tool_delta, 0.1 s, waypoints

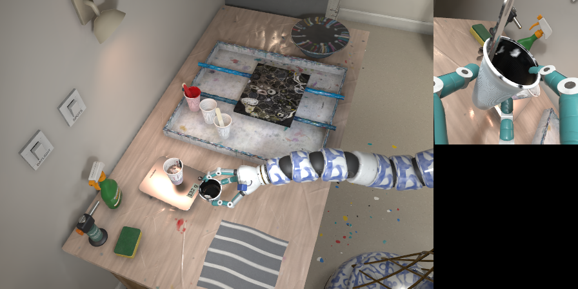R -70 969 531, -93 36 -4, -13 -21 97, 61, tips 0 -45 146, 35 22 150, -24 16 149. Camera 1164, -5 81 58, 100 6 0

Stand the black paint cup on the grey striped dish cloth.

R491453485506502505486t500507498i498496499m503496499
